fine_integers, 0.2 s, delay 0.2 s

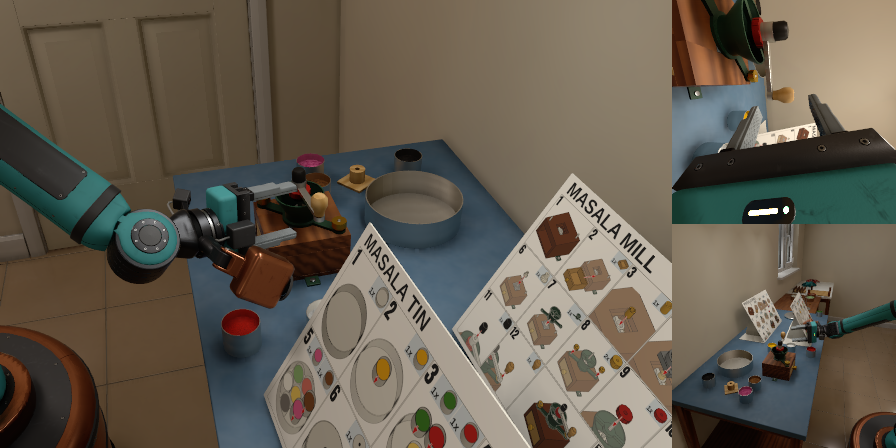R 642 -266 172, 98 17 -12, 9 16 98, 66. Camera 364 -1056 747, 34 74 -58, 91 -41 1
64243,-26619,17153,10844,14896,11763,6605

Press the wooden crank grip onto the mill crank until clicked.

65742,-26698,16136,11317,13299,13475,6605
